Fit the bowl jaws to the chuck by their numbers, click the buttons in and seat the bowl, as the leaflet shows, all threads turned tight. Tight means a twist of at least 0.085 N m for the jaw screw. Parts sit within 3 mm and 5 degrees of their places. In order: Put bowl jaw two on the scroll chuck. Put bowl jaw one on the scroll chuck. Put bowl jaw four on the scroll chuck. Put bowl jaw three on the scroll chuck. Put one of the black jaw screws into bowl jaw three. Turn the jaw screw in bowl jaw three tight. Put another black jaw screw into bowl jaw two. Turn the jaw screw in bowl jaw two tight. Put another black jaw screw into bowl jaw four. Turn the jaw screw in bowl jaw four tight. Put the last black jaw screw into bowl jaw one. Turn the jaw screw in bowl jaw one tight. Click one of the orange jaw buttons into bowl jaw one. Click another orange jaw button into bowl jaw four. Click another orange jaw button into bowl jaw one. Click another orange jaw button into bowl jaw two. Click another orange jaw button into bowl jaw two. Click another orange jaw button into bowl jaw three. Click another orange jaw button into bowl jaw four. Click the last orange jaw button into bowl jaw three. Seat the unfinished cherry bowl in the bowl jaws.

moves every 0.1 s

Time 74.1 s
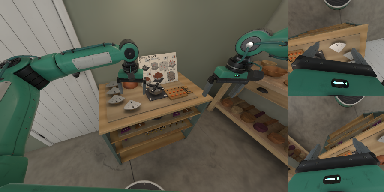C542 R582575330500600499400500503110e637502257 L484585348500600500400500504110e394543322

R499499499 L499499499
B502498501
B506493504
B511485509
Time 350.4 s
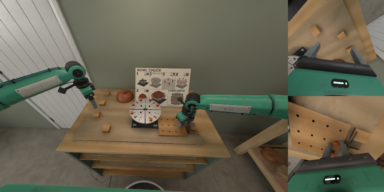C542 R560643334500600500589500546028e637557293 L418608353500600500431500572104e351560286

R500501499
hold
R500499499500500500471
hold
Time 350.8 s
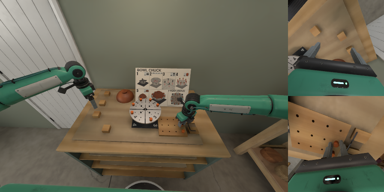C542 R559643335500600500589500546018e637557293 L418608353500600500431500572104e351560287

hold
hold
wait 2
R500494499
R500488499
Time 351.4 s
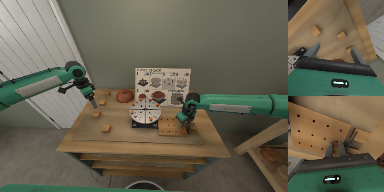C542 R559642335500600500589500546016e637557293 L418608353500600500431500572104e351560286

R501478499
R500468499
R494457498e499480499
R484451498e492475506
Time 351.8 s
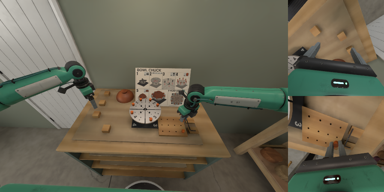C542 R558629335500600500589500546016e638551291 L418608353500600500431500572104e351560287

R467460498
R451474499
R444487499
R441493498
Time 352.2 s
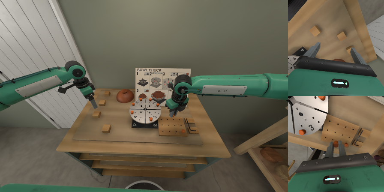C542 R537617334501600500589499546016e626544303 L418608353500600500431500572104e352560287

R441497497500500501500e453495535
R442499497e450496532
R441499498e446498530
R441500498e447500526
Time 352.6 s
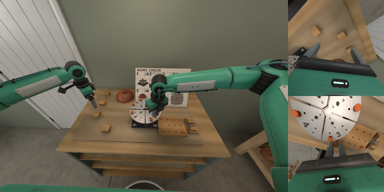C542 R511617334501600500589500546016e604542317 L418608353500600500431500572104e352560286

R444499498
R449500497
R465504498
R481508498
